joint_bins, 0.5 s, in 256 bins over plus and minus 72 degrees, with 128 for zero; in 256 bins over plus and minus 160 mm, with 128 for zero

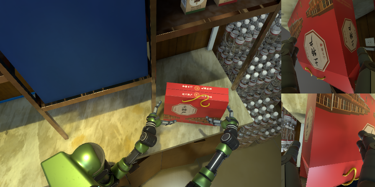R joints -19 61 36 39 -29 -160, 844 182 207, 17 84 -51, -98 9 -17, 126, tips 0 -72 146, 12 72 146, -12 72 146. L joints 7 -4 128 -53 -55 -77, 595 366 182, 91 17 -38, -5 95 30, 126, tips 0 75 145, 12 -74 147, -12 -74 147. Torso joints 572. Camera 171 -152 1571, 22 45 -86, 85 -52 -5

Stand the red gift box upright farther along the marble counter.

134 117 154 135 113 124 255 128 128 128 128 128 128 128 128 128 101 145 133 106 86 77 255 128 128 128 128 128 128 128 128 128 128
